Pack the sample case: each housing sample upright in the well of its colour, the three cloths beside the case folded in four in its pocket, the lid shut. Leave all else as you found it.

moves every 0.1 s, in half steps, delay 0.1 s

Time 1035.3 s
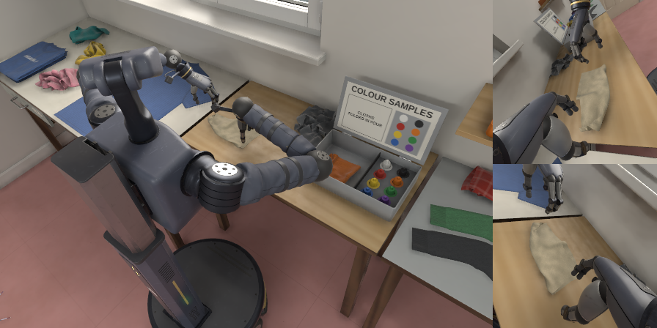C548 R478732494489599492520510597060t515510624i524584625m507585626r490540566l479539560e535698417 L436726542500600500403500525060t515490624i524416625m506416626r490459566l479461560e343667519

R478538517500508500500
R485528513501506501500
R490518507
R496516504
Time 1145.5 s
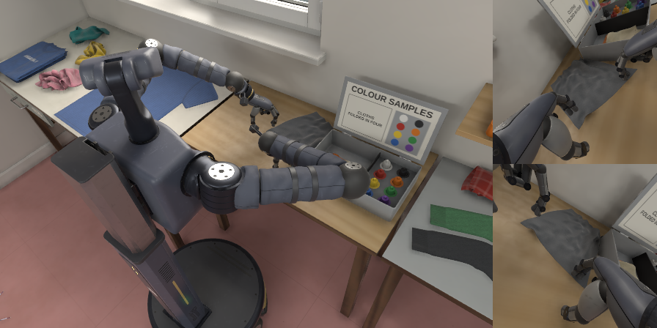C548 R513746462486599502578510561059t515509624i524584626m506584625r490540566l478539560e552679385 L497735508493599489402491483061t515491624i524416625m506415625r490460566l479461560e404653525

L503514500499492501500
L501508501500496500500
Rm500501500 L500506500
L500506500
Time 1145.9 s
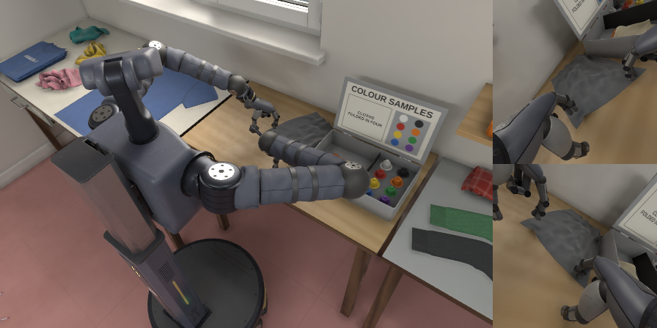C548 R513746462486599502578510561059t515509624i524584626m506584625r490540566l478539560e552679385 L498738508492599487403490476061t515491624i524416625m506415625r490460566l479461560e406655525

L500510500
L500512500
L500514500
L500516500
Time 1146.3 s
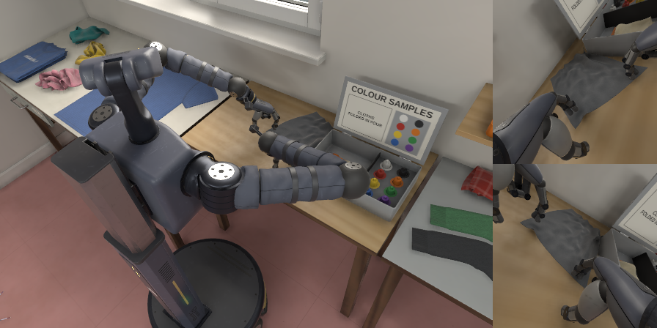C548 R513746462486599502578510561059t515509624i524584626m506584625r490540566l478539560e552679385 L498740508493599487403490476061t515491624i524416625m506415625r490460566l479461560e406656525

L500516500
L500516500
L500514500
Rm501501501 L500514500
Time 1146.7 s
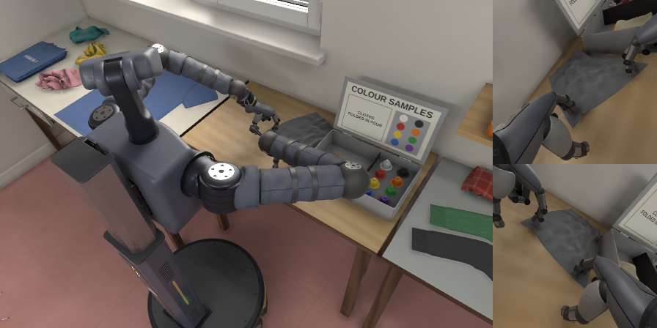C548 R513746462486599502578510561059t515509624i524584626m506584625r490540566l478539560e552679385 L498744508492599487403490476061t515491624i524416625m506415625r490460566l479461560e407659525

L500512500
L500508500
L500504500
hold
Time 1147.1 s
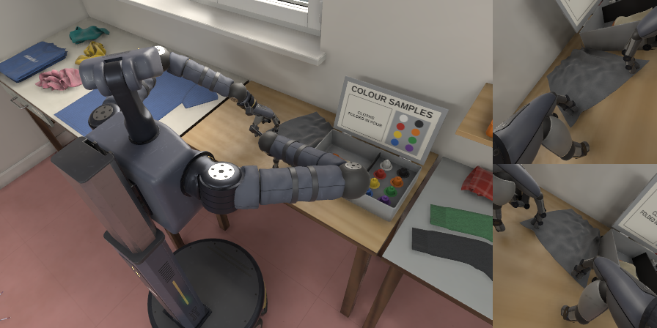C548 R513746462486599502578510561059t515509624i524584626m507584625r490540566l478539560e552679385 L498746508493599487403490476061t515491624i524416625m506416625r490460566l479461560e407660525

Rm500501500
hold
L500502500
L499502499
R497502500m499501501 L496502499500498500500e500496500
R496502501500498500500 L490502499500496500500e497490500
R493502501499496501500 L486502500500496500500m500500501e493492501
